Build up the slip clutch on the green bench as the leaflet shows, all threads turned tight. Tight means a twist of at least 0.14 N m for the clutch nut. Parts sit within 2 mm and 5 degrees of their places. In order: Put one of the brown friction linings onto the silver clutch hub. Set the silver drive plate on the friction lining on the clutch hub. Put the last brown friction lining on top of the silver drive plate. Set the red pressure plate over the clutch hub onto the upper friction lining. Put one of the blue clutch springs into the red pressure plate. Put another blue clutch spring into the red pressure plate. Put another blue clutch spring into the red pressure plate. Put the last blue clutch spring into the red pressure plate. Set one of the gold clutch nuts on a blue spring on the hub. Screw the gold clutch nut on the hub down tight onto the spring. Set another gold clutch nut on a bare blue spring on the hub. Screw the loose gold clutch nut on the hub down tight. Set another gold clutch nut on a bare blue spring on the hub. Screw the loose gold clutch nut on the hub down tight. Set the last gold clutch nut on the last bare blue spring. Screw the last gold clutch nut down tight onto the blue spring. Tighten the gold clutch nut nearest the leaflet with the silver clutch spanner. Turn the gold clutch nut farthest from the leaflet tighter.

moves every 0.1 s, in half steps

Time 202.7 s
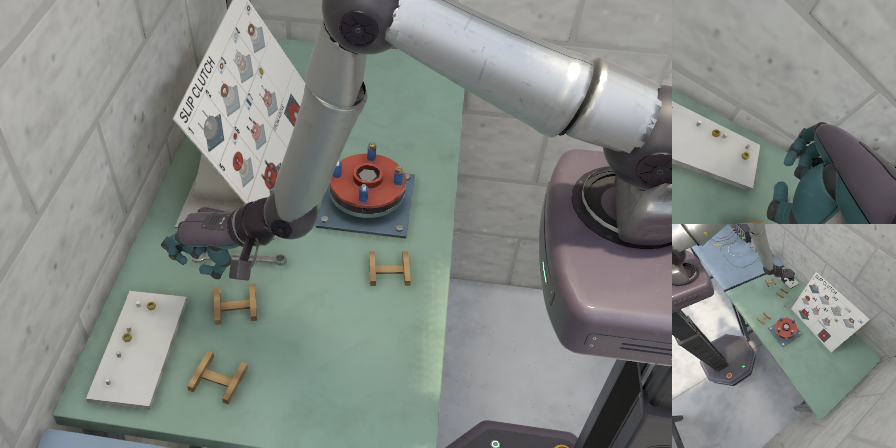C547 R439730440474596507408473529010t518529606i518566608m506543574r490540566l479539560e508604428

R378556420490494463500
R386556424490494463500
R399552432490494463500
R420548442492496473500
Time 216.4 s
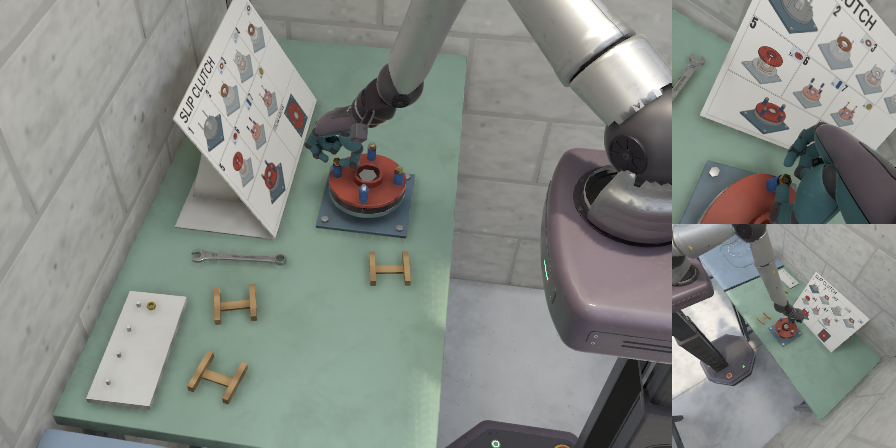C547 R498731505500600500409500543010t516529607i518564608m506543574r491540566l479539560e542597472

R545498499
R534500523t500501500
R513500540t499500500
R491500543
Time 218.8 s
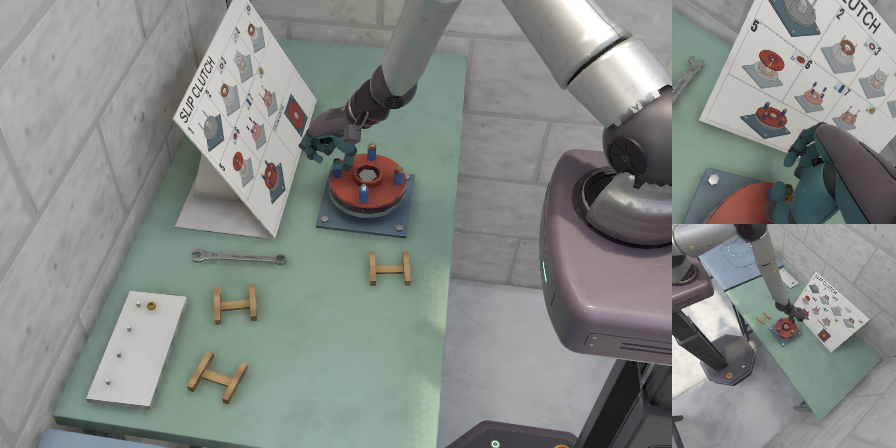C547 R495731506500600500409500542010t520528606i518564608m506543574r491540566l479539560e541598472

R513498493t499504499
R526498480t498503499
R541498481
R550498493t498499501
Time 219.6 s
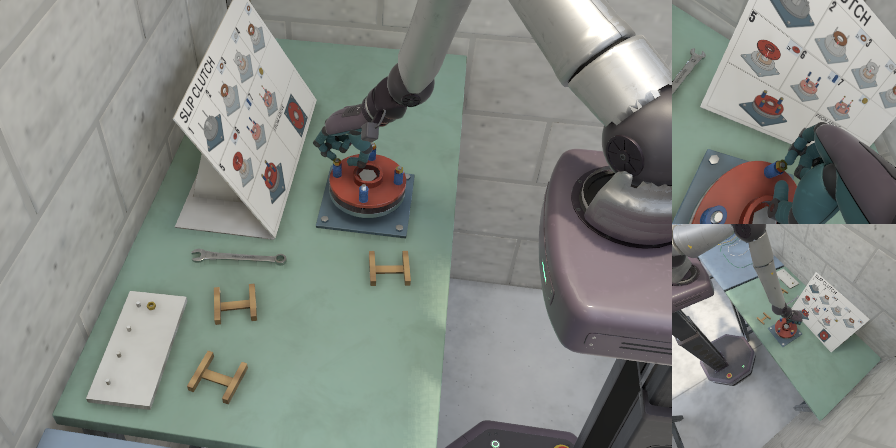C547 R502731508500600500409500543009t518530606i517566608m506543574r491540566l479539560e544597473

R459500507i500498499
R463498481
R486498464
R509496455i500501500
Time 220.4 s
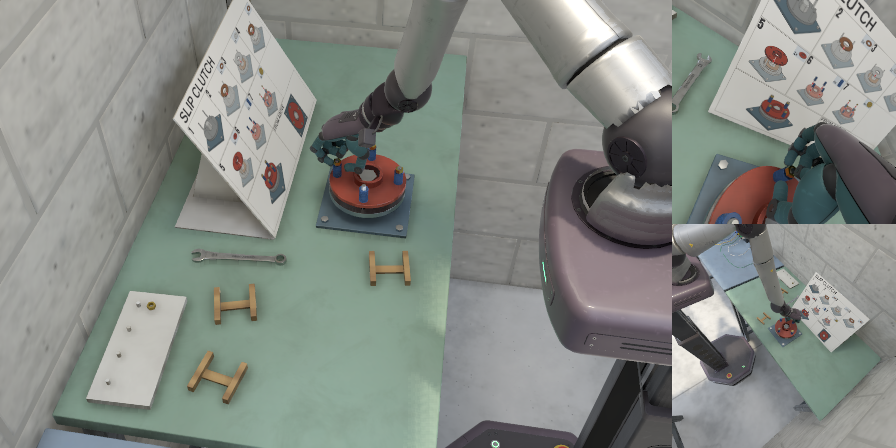C547 R501731503500600500409500542010t518529606i518566608m506543574r491540566l479539560e541596471

R499500543t499500501i500497500
R475500534i500495499
R461500508t499500500
R461498480i500499500
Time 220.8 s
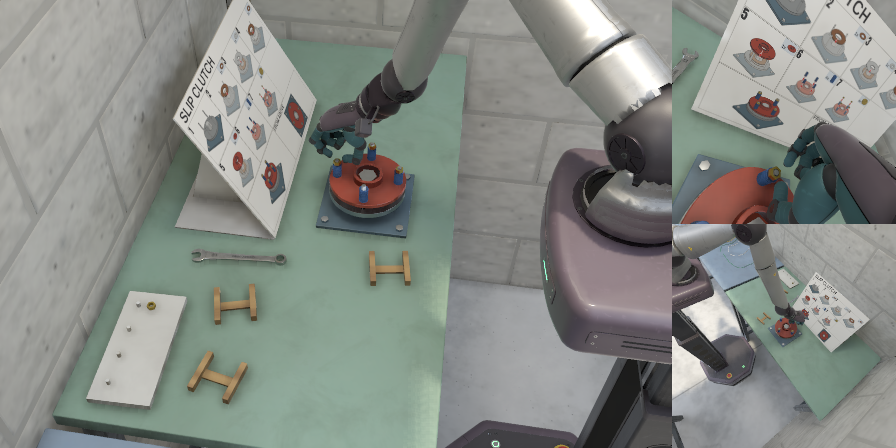C547 R499731510500600500410500543009t517529607i518564608m506543574r491540566l479539560e544598474

R486498462i500501500
R509496455
R527498463t505502499
R543498489t504501499
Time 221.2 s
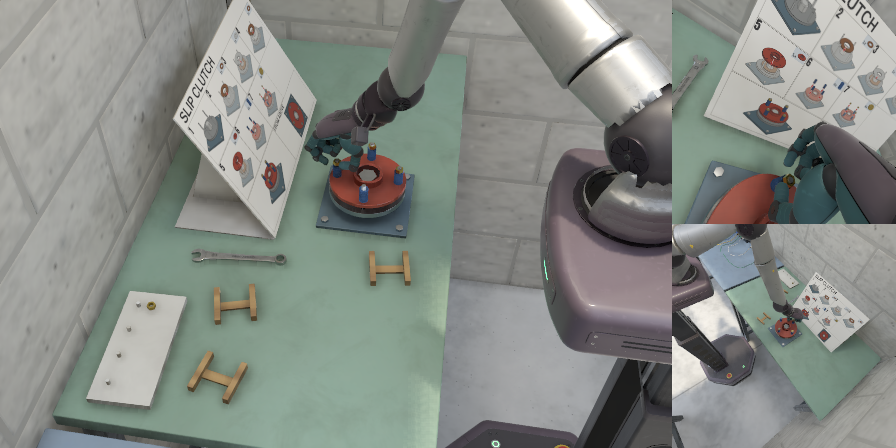C547 R498731505500600500409500543010t516529607i518565608m506543574r491540566l479539560e540597470

R538500514t501500500
R519498533
R499500543i500497499
R475500534t499500500i500496499
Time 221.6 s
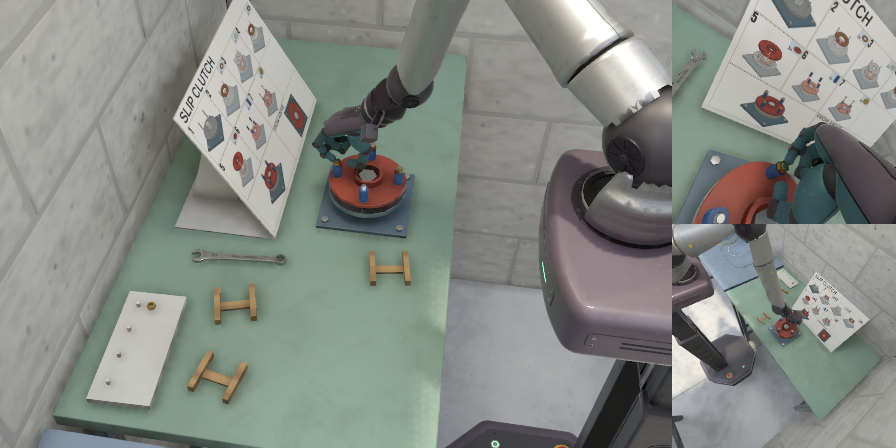C547 R502731506500600500409500542011t518529606i518567609m506543574r491540566l479539560e543597473

R461498508i500497499
R461498482i500499500
R486500464
R506498454i500501500
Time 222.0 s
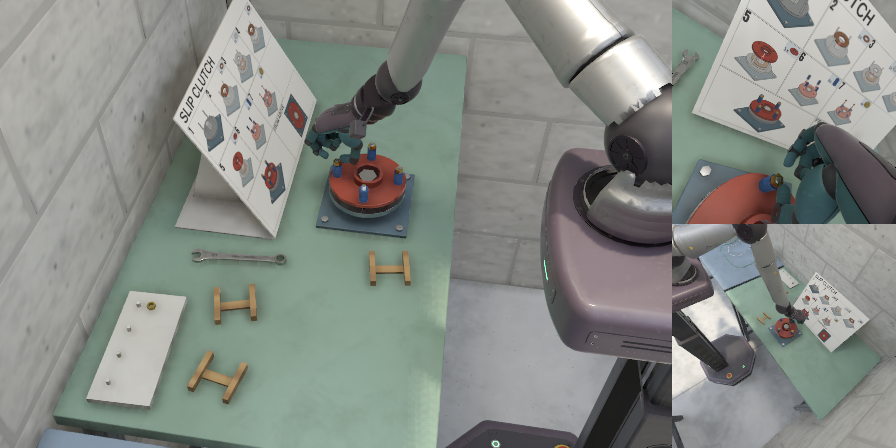C547 R498731508501600500410500543010t513528607i518564608m506543574r491540566l479539560e542598473

R526500462t506502499
R542498487
R540498516t501500500
R520498535
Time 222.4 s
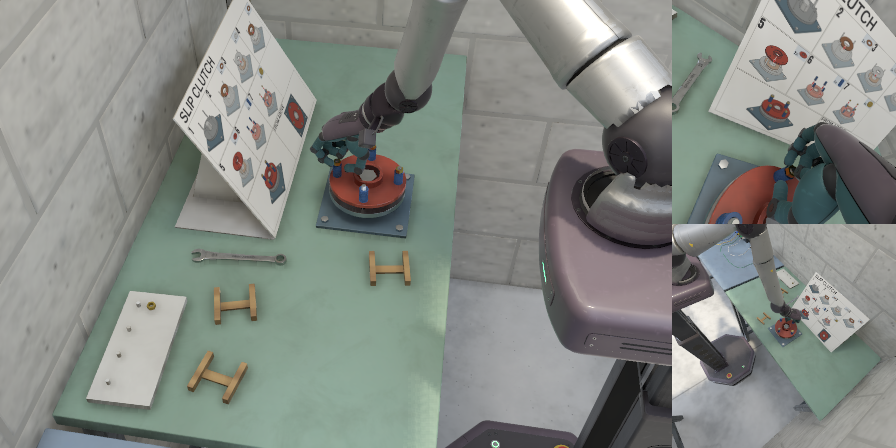C547 R501732503500600500409500542010t518530606i518566608m506543574r491540566l479539560e541596471

R499500543i499497499
R474500532t499500500i500495499
R460498506
R461498482i500499500
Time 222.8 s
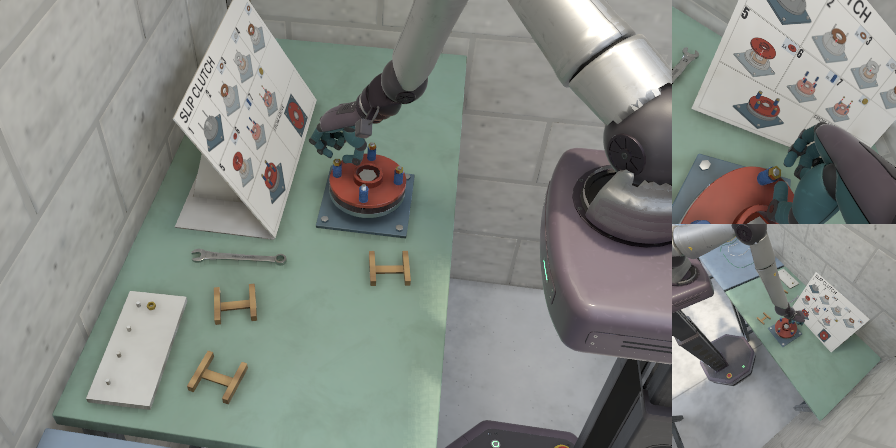C547 R499732510500600500410500543009t517529606i518564608m506543574r491540566l479539560e543598474

R486500464i500501500
R507498456i500501500
R527498463t505502499
R542498487
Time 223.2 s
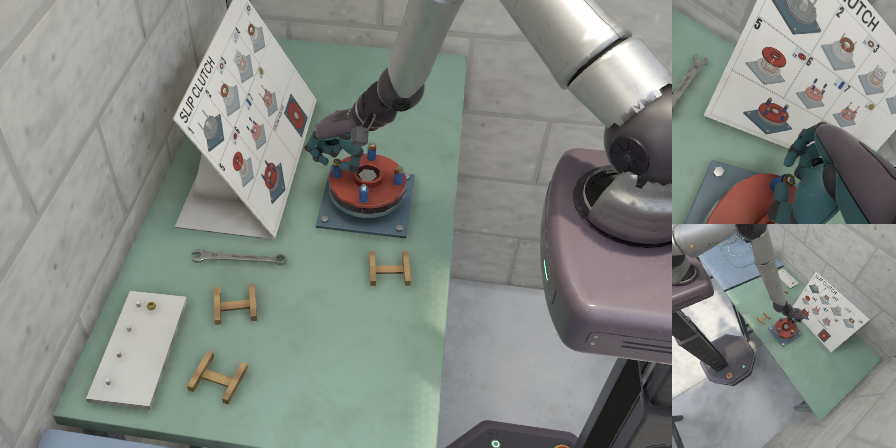C547 R498732504500600500409500542010t517529607i518565608m506543574r491540566l479539560e540597470

R538498514t501500500e514500509
R520498535
R499500543t499500500
R477502534i499496499
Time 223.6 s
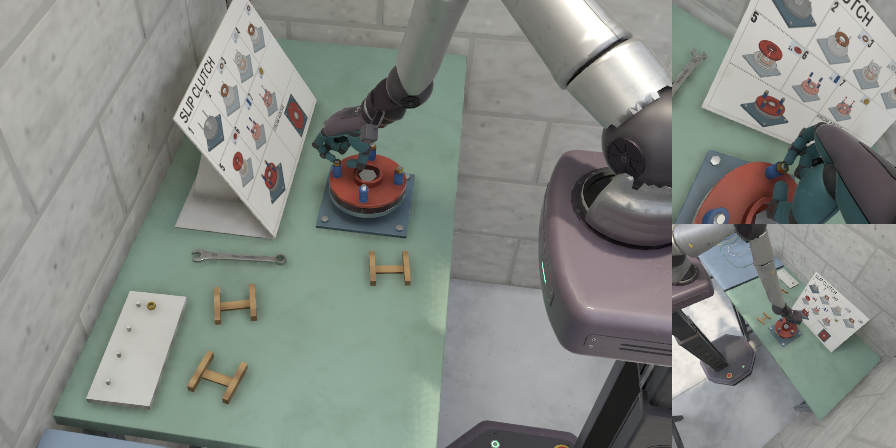C547 R502732508500600500409500542010t518529606i518566608m506543574r491540566l479539560e542597472

R465500516i500497499
R473498506i500499500
hold
hold
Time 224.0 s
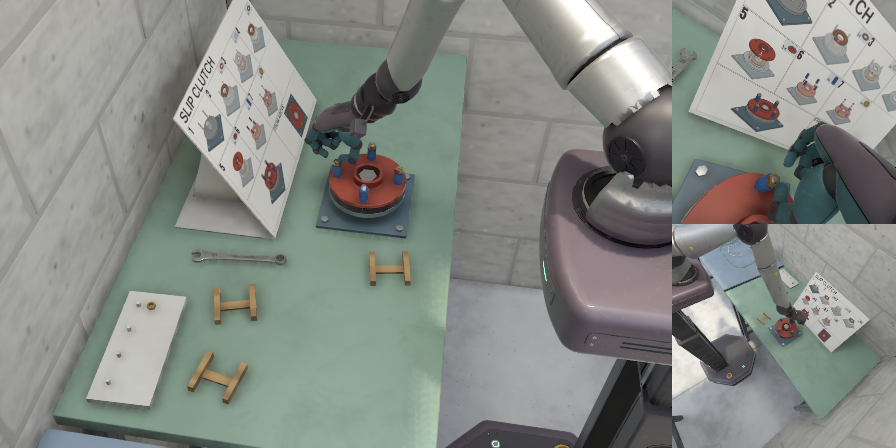C547 R498732510500600500410500543010t517528607i518564608m506543574r491540566l479539560e542599473

hold
R492498481
R489498466t502502499
R501498455
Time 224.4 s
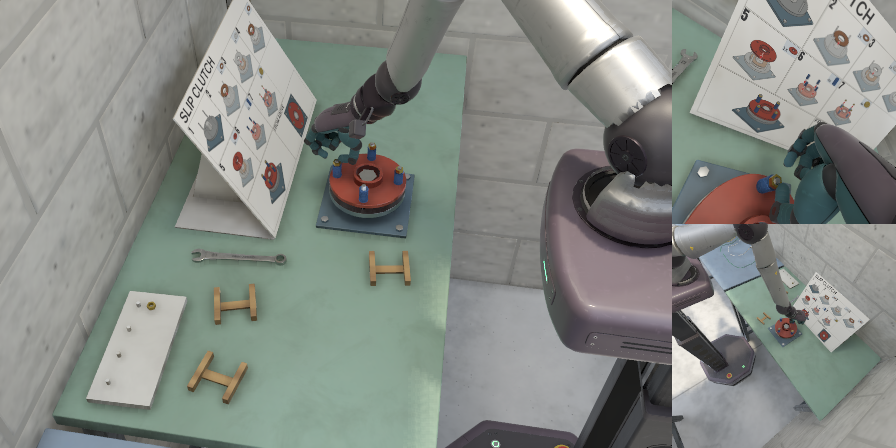C547 R497732509500600500410500543010t514529607i518564608m506543574r491540566l479539560e541598472

R519498453
R532498469t506502499
R545500499
R532500526t500499500
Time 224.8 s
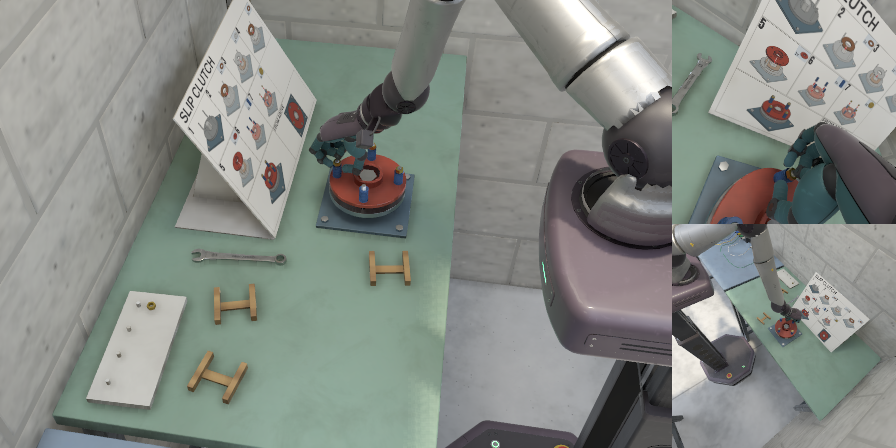C547 R500732503500600500409500542008t519530606i518564608m506543574r491540566l479539560e539597470

R513500540
R491500545t498499500
R471500529t499500500
R458498497
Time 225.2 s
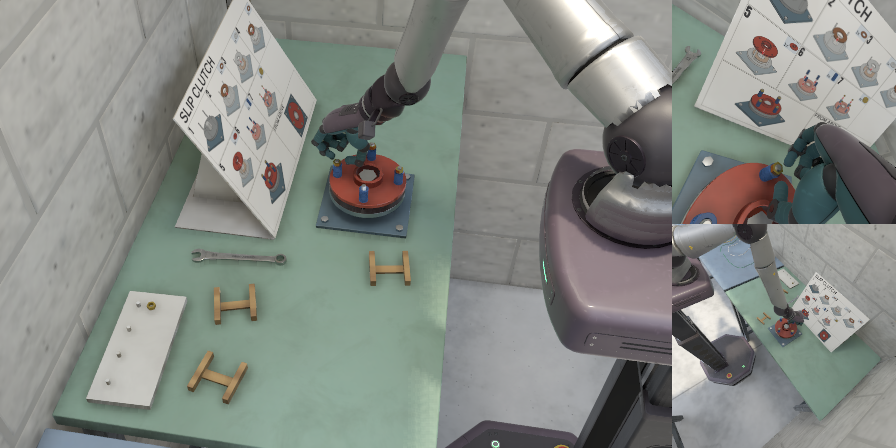C547 R500732510500600500410500543009t518529606i518565608m506543574r491540566l479539560e542598473

R469498472
R495498458
R517498455
R533498472t505502500
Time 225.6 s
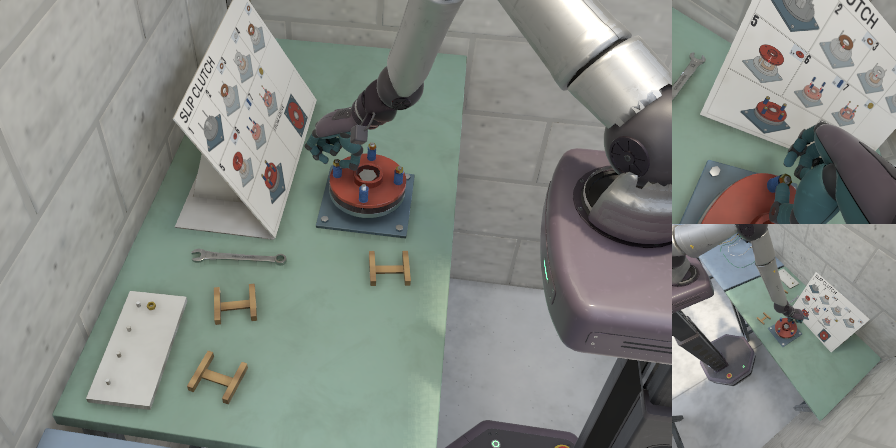C547 R498732505500600500409500542010t516529606i518564608m506543574r491540566l479539560e539598470

R545500499t502501500
R532498524
R513500540t499500500
R488500541
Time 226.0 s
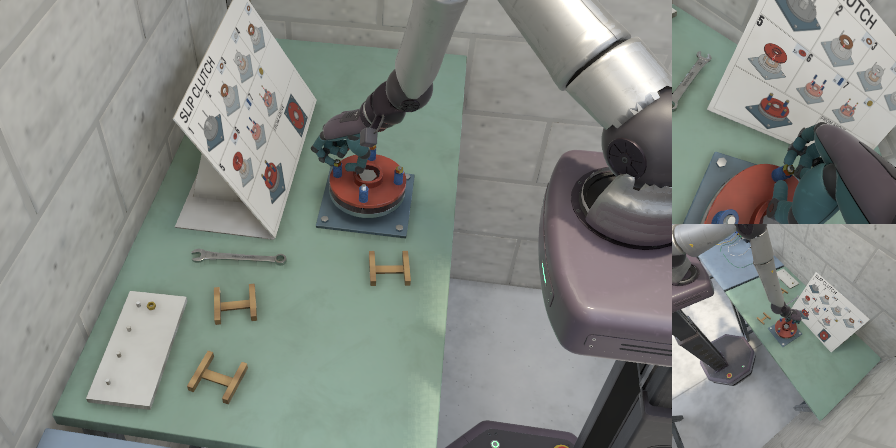C547 R501732505500600500409500542009t518530606i518566608m506543574r491540566l479539560e541597471

R472498533
R464500502
R470500474
R495498458
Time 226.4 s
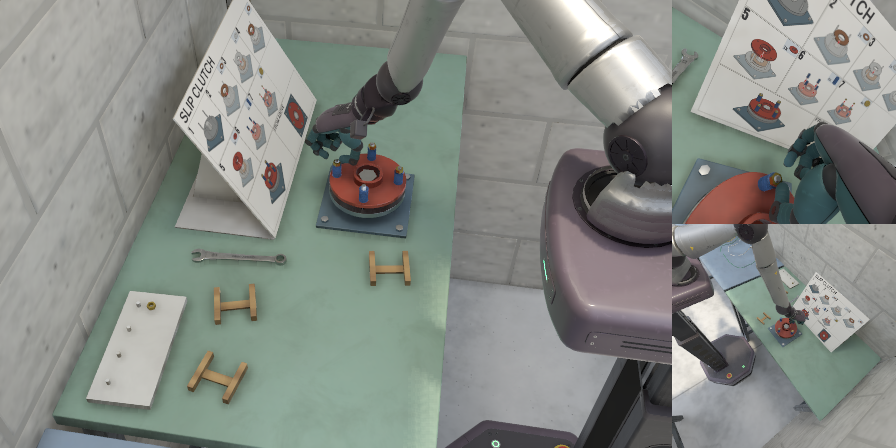C547 R498732509500600500410500543010t515529607i518564608m506543574r491540566l479539560e541599472

R517498455t504500500
R532500468t506501500
R542498495t504500500
R532498524t501500500
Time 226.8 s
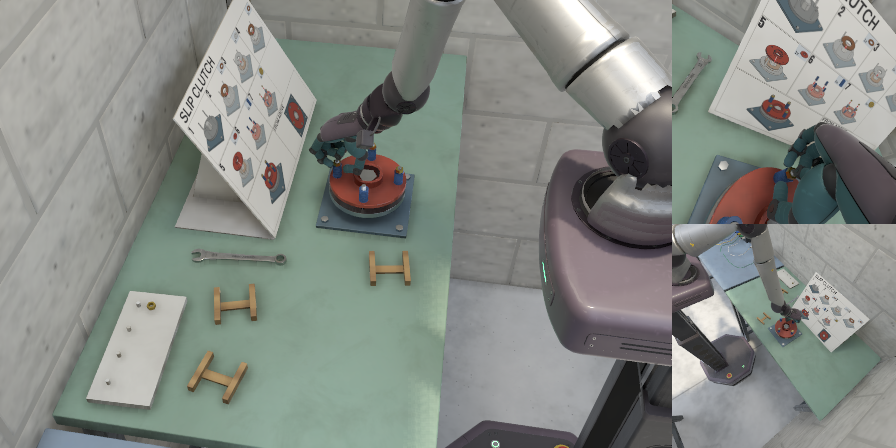C547 R500732503500600500409500542010t518529607i518566608m506543574r491540566l479539560e539597470

R513500540
R491502545t499500500e510514516
R471500529
R460498496
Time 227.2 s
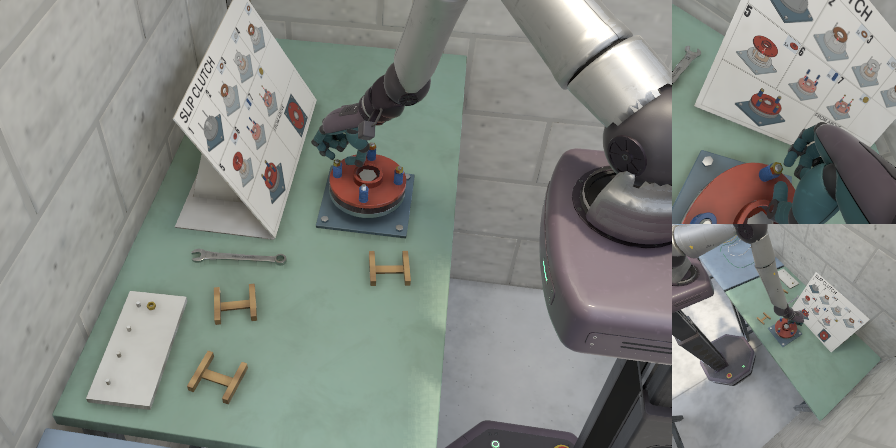C547 R501732509500600500410500543010t518529606i518565608m506543574r491540566l479539560e541598473

R469498472
R493498459
R515500454t505502500
R534500466
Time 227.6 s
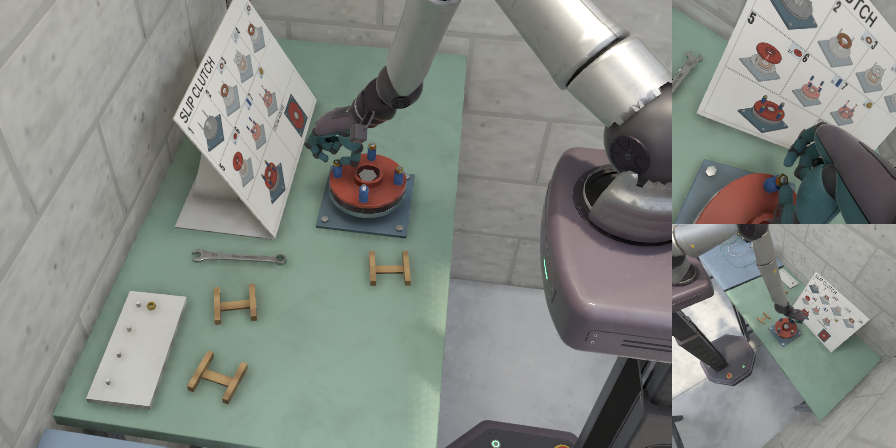C547 R498732506500600500410500543010t513529606i518564608m506543574r491540566l479539560e538598470

R543500491t507501500
R532498524t501500500
R513500540t499500500
R490500541
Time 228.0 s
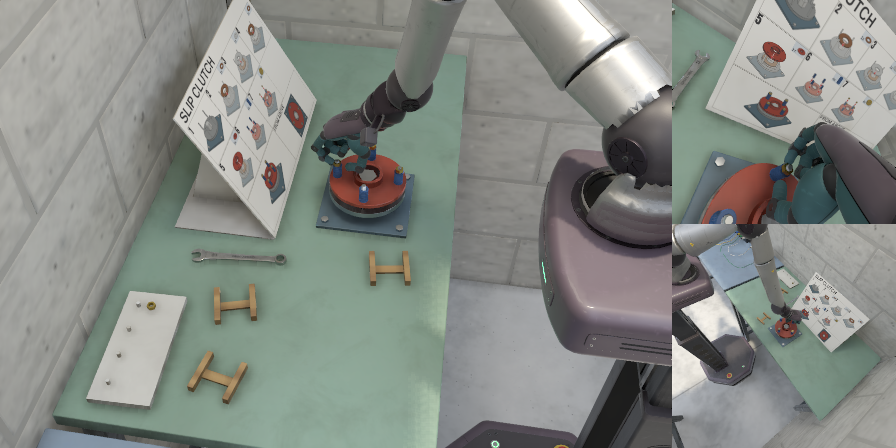C547 R502732506500600500409500542010t519530607i517568609m506543574r491540566l479539560e540597471

R466500522i500496498
R460498496
R470498474i500500499
R494498460i500501500
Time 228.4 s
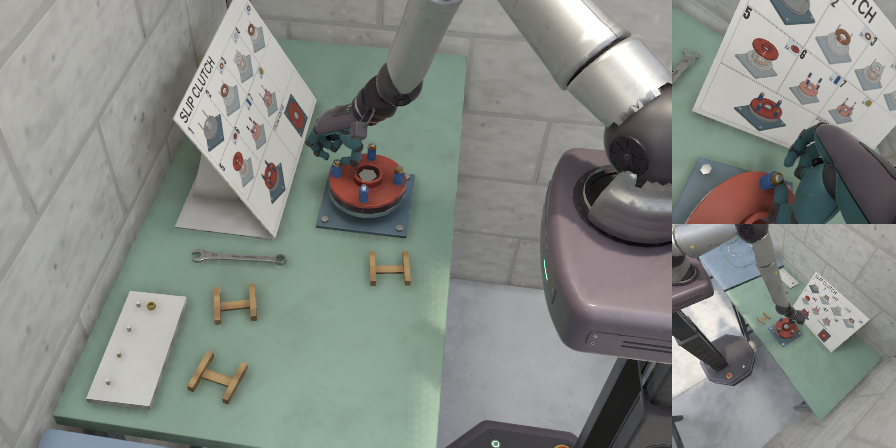C547 R498732509501600500410501543011t514527608i518564607m506543574r491540566l479539560e540599471

R512498459t504503498
R516498480i500500501
R516498509
R510498518
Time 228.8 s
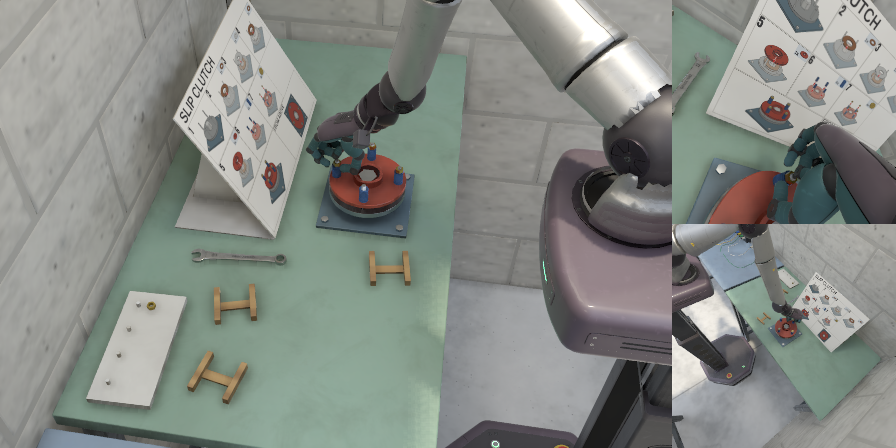C547 R499732505500600500410500543009t518530606i518565608m506543574r491540566l479539560e538598470

R507498513
Rt500500501
hold
hold
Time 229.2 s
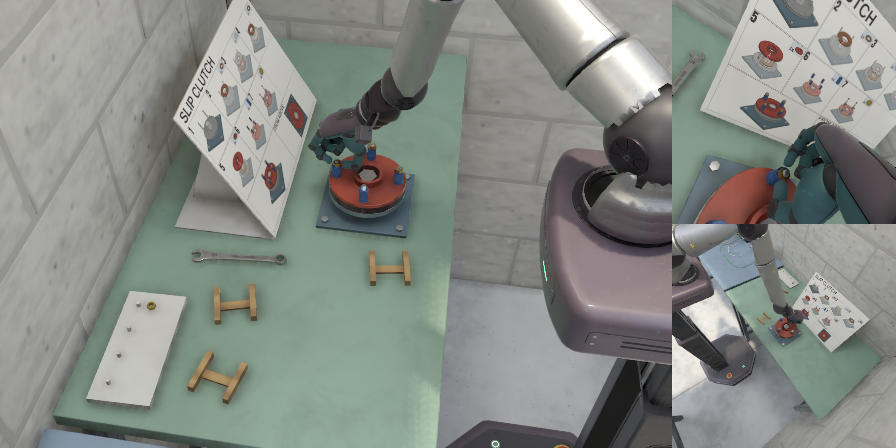C547 R500732506500600500410500543009t518530607i518565608m506543574r491540566l479539560e539598471

R489484486500500502500t500499500
R474474473503502505500
R453470451508510519500e434486432
R439474435517520531500
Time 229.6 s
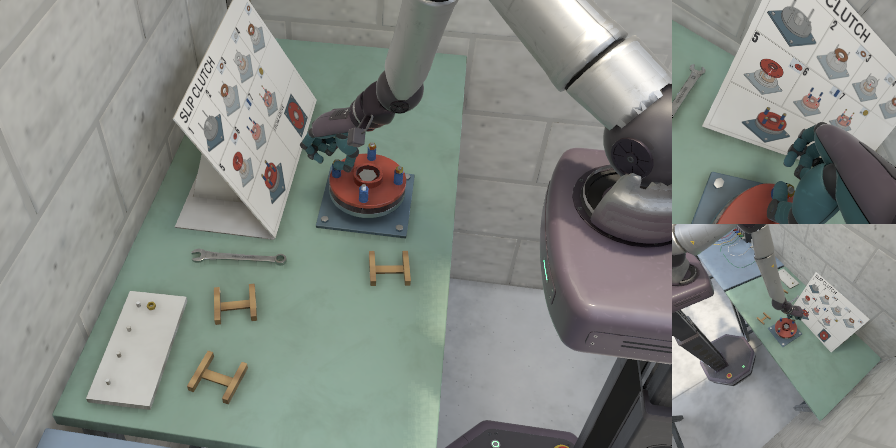C547 R494729501494600502411494545010t518529607i518565608m506543574r491540566l479539560e535596466

R424480420523526540500
R411480411526530544500
R404484404521532539500
R399488401511532530500
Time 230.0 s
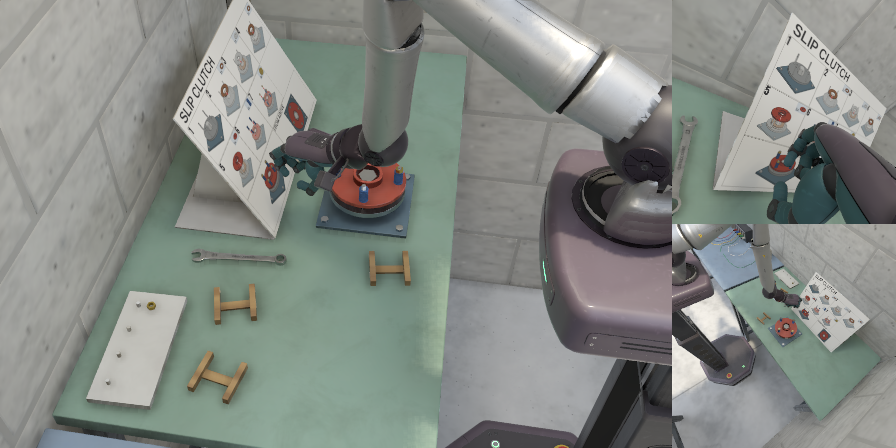C547 R477726487473595517425468557010t518529607i518565608m506543574r491540566l479539560e519600448

R395494400497530523500
R390496399487528517500
R389500401482528512500
R388502399480528510500
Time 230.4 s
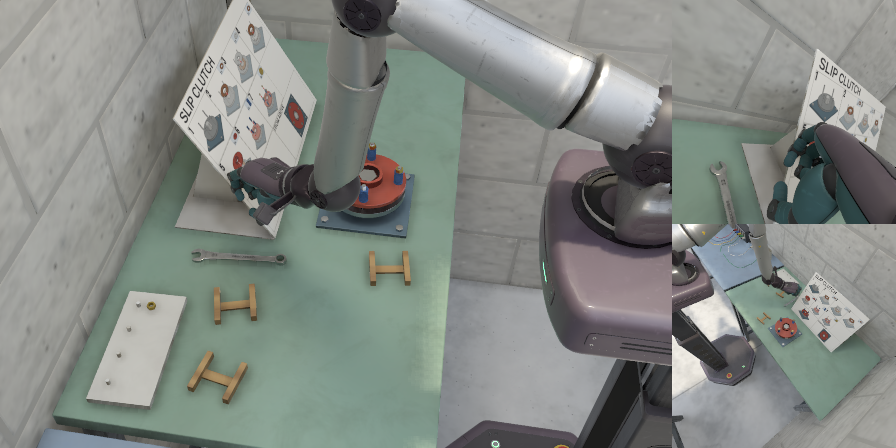C547 R458725470466593517439465571010t518529607i518565608m506543574r491540566l479539560e511602433

R391510403480530502500
R392522407482528492500e470530410
R397536412482528481500e475544440
R402548415482524473500e482560494
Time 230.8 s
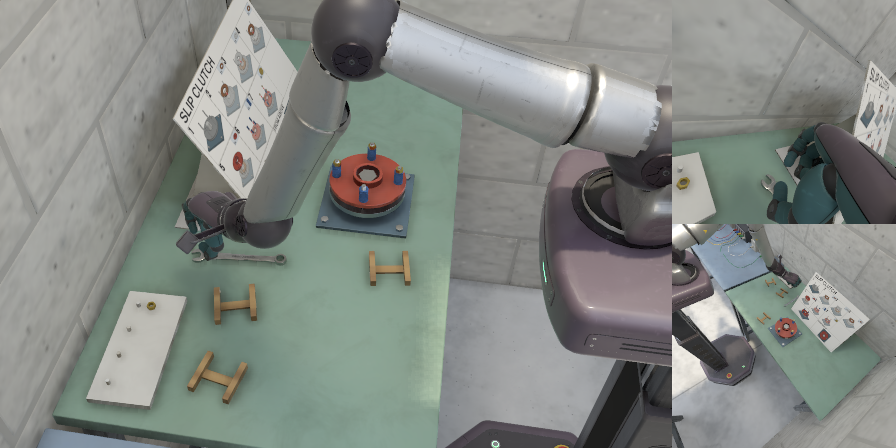C547 R439730454473596512450476583010t518529607i518565608m506543574r491540566l479539560e506606419

R410554423481524467500e486580530
R418554434480524463500e486604540
R428554442479524461500
R444552451483518471500
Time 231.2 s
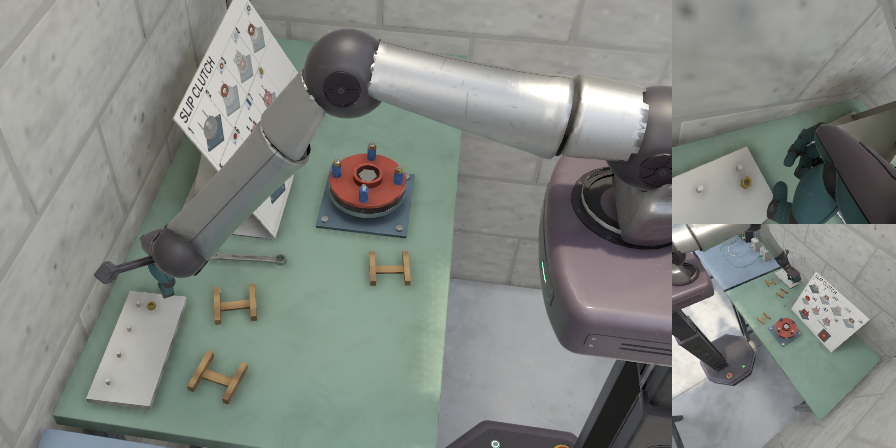C547 R425739442495600503460495592010t518529607i518565608m506543574r491540566l479539560e503622424

R461548463488510482500
R479532478
R492516491
hold
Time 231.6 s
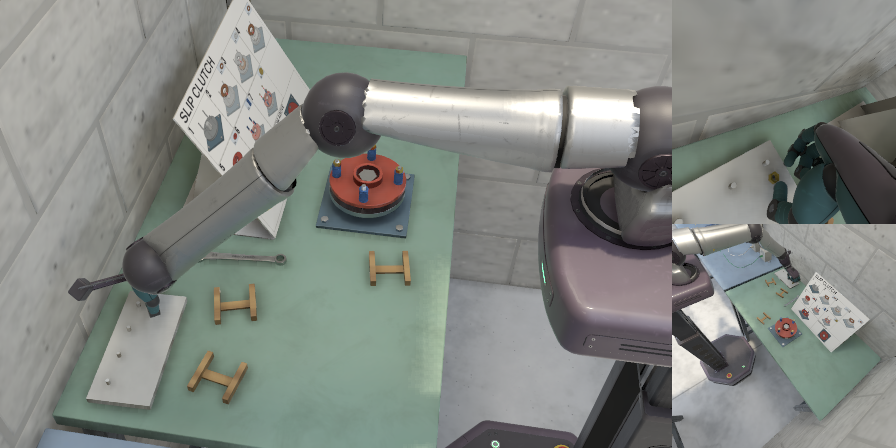C547 R422745438500600500463500593010t518529607i518565608m506543574r491540566l479539560e502636422

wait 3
R502498502
R503498503
R503498505
hold
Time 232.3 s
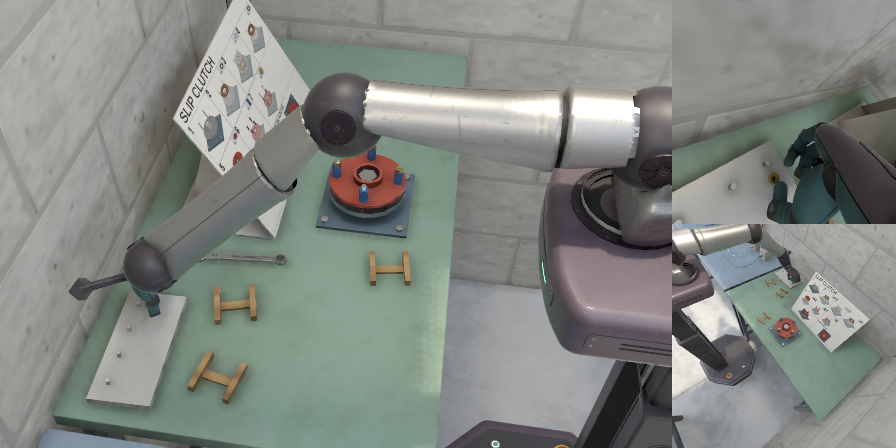C547 R422745438500600500462500593010t518529607i518565608m506543574r491540566l479539560e502636422

hold
hold
R504512501502504500500
R504528499502506500500
R504536499500506500500
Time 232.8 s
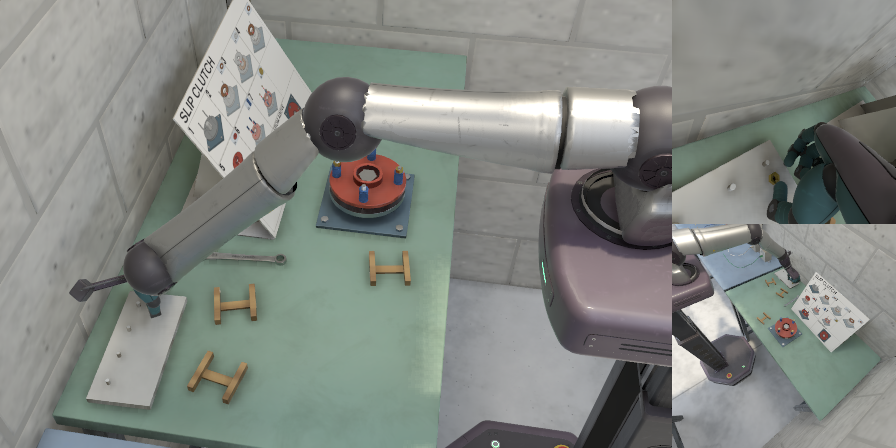C547 R422747439500600500464500593010t518529607i518565608m506543574r491540566l479539560e502638422

R502532500500504500500
R502520502
hold
Ri500501500
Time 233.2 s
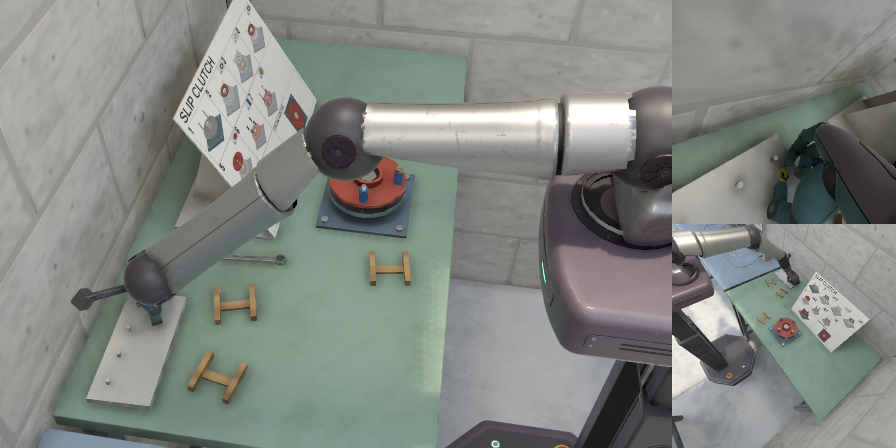C547 R422751439500600501466500594010t518529607i518564608m506543574r491540566l479539560e503643420

Rt499500500
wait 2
Rt500505500i500496501
R504502501
R504504501
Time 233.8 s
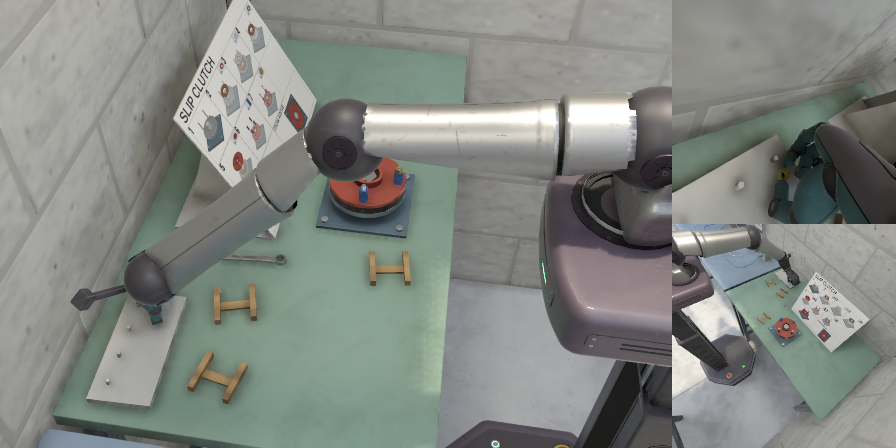C547 R422751439500600501466499594005t517532606i518562607m506543574r491540566l479539560e503644420

Ri500495500
Rt500501500
Rt500497500i501496500
Rt500499500i500499500
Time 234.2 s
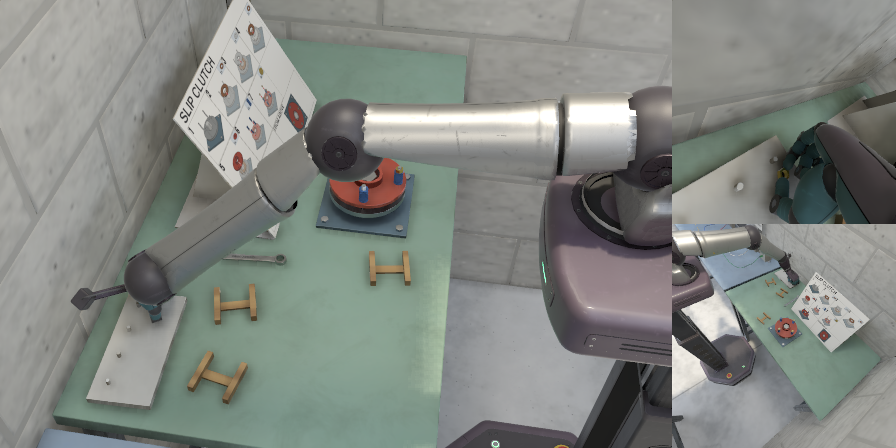C547 R422751439500600501466499594002t518534606i518559607m506543574r491540566l479539560e503644420

Rt500500499m500500497r499500498l500500498
Rt500503499i500499500r500500497
Rm500500497l500500497
R506506499m500500497r500500497
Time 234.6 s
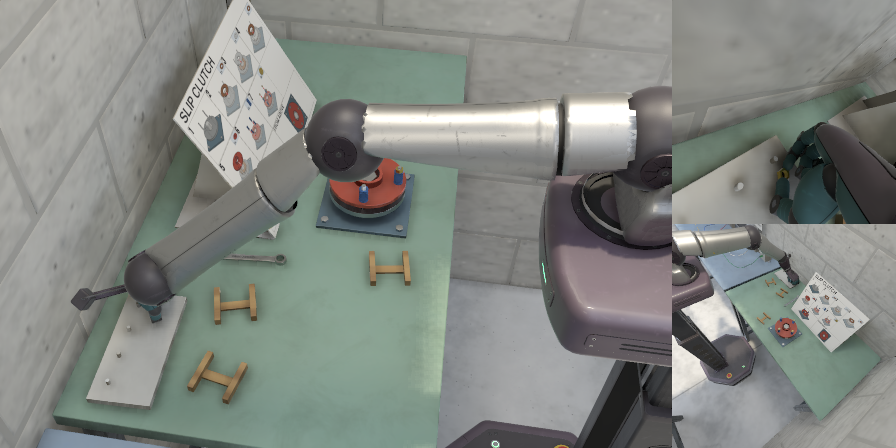C547 R422751439500600501466499594002t517534606i518559607m506543571r490540563l479539557e503644420

Ri500498500r500501498l500501498
Rm500501498
Rr500501499l500501499
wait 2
R504498499
R506494499
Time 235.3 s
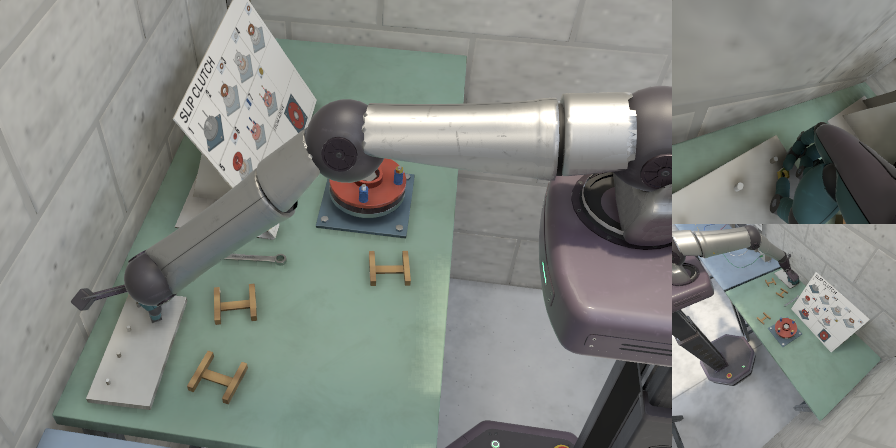C547 R422751439500600501466499594002t517534606i518559607m506544569r490541561l478540555e503644420

R508476500
R513456505500498502500
R530440518504494509500
R553440527508488519500
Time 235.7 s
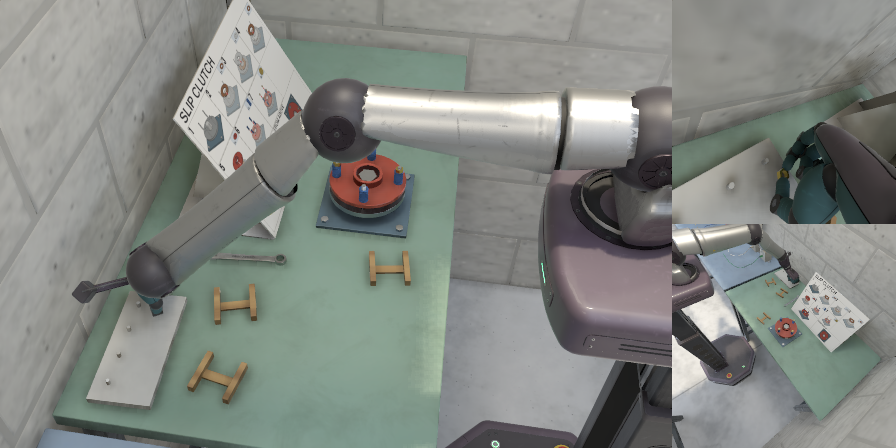C547 R423746439499600501464498593002t517534606i518559608m506544569r490541561l478540555e502635422

R574446539512484526500
R592454548515480532500
R604462553515478534500
R613468558515478534500e512436491
